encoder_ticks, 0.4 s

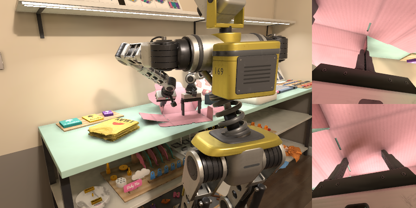R joints 85 18 -112 74 92 -66 57, 498 -85 15, 1 0 -100, 0 100 0, 95. L joints 93 19 -125 97 34 -58 108, 556 79 69, 71 0 -70, 1 100 1, 2. Torso joints 438. Base. Camera -636 446 387, 94 -26 -24, -27 -96 -4
3014,2250,774,2890,3089,1298,2693,95,3111,2268,623,3153,2438,1383,3273,2,438,0,0,2048

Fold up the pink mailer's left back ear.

2996,2247,777,2880,3078,1302,2685,95,3044,2277,620,3201,2227,1278,3387,30,438,0,0,2048
